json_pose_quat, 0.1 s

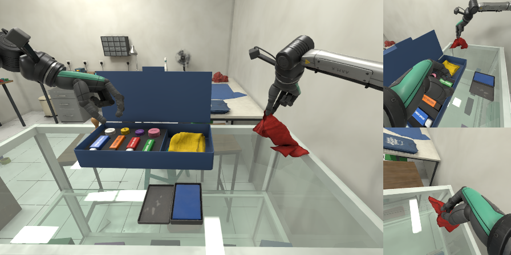R 680 -267 144, 12 15 -98, 75 -66 -1, 0, tips 14 34 125, 24 47 125, 6 47 125, -10 43 56, -22 42 51. L 531 204 191, -27 -44 -86, -69 71 -15, 26, tips 15 -26 124, 24 -67 125, 7 -67 125, -10 -40 66, -21 -39 59. Base. Head 0 23. Camera 130 0 366, 89 0 -46, 0 -100 0
{"right": {"position": [0.680, -0.267, 0.144], "rotation": [0.045, -0.906, -0.411, -0.089], "gripper": 0.000, "thumb": [0.014, 0.034, 0.125], "index": [0.024, 0.047, 0.125], "middle": [0.006, 0.047, 0.125], "ring": [-0.010, 0.043, 0.056], "little": [-0.022, 0.042, 0.051]}, "left": {"position": [0.531, 0.204, 0.191], "rotation": [0.210, 0.345, -0.900, 0.161], "gripper": 0.026, "thumb": [0.015, -0.026, 0.124], "index": [0.024, -0.067, 0.125], "middle": [0.007, -0.067, 0.125], "ring": [-0.010, -0.040, 0.066], "little": [-0.021, -0.039, 0.059]}, "base": [0.000, 0.000, 0.000], "head": [-0.002, 0.402]}

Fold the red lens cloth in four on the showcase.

{"right": {"position": [0.660, -0.271, 0.178], "rotation": [0.061, -0.887, -0.445, -0.112], "thumb": [0.016, 0.048, 0.121], "index": [0.022, 0.042, 0.123], "middle": [0.005, 0.044, 0.123], "ring": [-0.010, 0.044, 0.056]}, "left": {"position": [0.531, 0.204, 0.192], "index": [0.024, -0.068, 0.125]}}
